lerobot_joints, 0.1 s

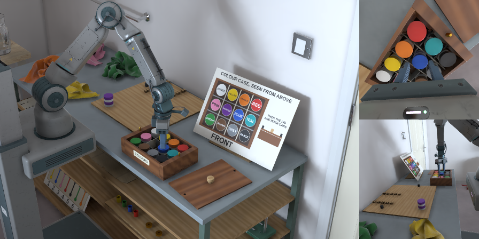R joints 8 41 -46 119 46 41 -41, 370 -309 871, 0 0 -100, -69 -72 0, 48. Torso joints 521. Base. Camera -776 -1735 2108, 56 64 -53, 76 -65 0
{"j1.pos": 7.9, "j2.pos": 40.8, "j3.pos": -46.5, "j4.pos": 118.6, "j5.pos": 46.4, "j6.pos": 40.9, "j7.pos": -41.2, "grip.pos": 44, "t1.pos": 521.3, "forward.pos": 0.0, "left.pos": 0.0, "turn_left.pos": 0.0}

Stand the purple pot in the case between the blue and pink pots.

{"j1.pos": 0.0, "j2.pos": 37.0, "j3.pos": -50.1, "j4.pos": 122.5, "j5.pos": 44.7, "j6.pos": 41.1, "j7.pos": -36.7, "grip.pos": 56, "t1.pos": 522.7, "forward.pos": 0.0, "left.pos": 0.0, "turn_left.pos": 0.0}
